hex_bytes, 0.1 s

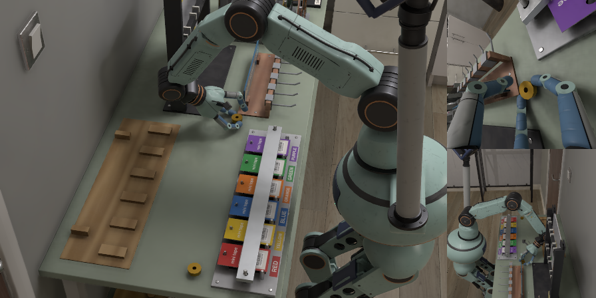R 38 1297 1528, 72 65 25, -61 76 -21, 36, tips 0 -25 147, 24 13 147, -23 13 147. Base. Camera 2121, 0 68 73, 100 0 0

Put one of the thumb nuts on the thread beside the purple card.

800800800800800800DC78008037F3800800800800800800800800800
